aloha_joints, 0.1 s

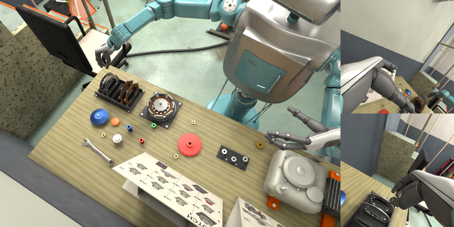R joints 67 73 -53 77 46 -71 91, 551 -635 180, 31 8 -95, 18 -98 -2, 11, tips 15 34 124, 24 60 125, 6 60 125. L joints 55 29 5 118 83 -82 68, 481 153 464, -8 -96 -26, -99 10 -7, 96, tips 15 12 123, 21 -106 124, 4 -106 125. Torso joints 261. Base. Camera 855 53 977, -34 -28 -90, -63 78 -1
[0.963, 0.502, 0.079, 2.063, 1.451, -1.428, 1.194, 1.00, 0.015, 0.012, 0.123, 0.021, -0.106, 0.124, 0.004, -0.106, 0.125, 1.162, 1.281, -0.930, 1.339, 0.807, -1.244, 1.590, 0.12, 0.015, 0.034, 0.124, 0.024, 0.060, 0.125, 0.006, 0.060, 0.125, 0.261, 0.000, 0.000, 0.000]

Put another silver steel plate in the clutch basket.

[0.963, 0.502, 0.079, 2.063, 1.452, -1.428, 1.194, 1.00, 0.015, 0.012, 0.123, 0.021, -0.106, 0.124, 0.004, -0.106, 0.125, 1.152, 1.279, -0.934, 1.328, 0.784, -1.216, 1.592, 0.12, 0.015, 0.034, 0.124, 0.024, 0.060, 0.125, 0.006, 0.060, 0.125, 0.261, 0.000, 0.000, 0.000]
